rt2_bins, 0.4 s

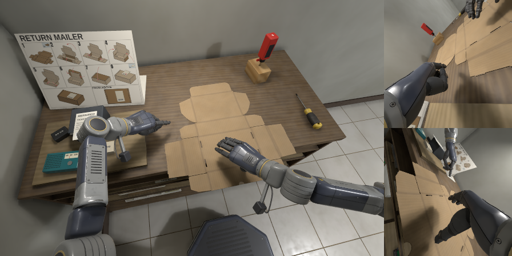R 424 23 872, 41 2 -91, 67 67 32, 96, tips 15 -12 123, 21 106 124, 4 106 126, -13 107 122, -28 104 102. L 592 294 868, 22 -14 -97, -36 91 -21, 0, tips 27 -84 88, 24 -119 118, 5 -51 115, -12 -52 116, -25 -54 111. Base. Camera 239 217 1473, 48 -12 -87, -20 -98 2

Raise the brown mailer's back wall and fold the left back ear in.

0 128 127 116 128 128 128 0 128 128 128 128 128 128 128 128 128 128 128 128 128 128 128 133 126 114 133 118 118 255 132 129 128 128 124 125 129 138 117 130 139 119 132 134 125 128 128 128
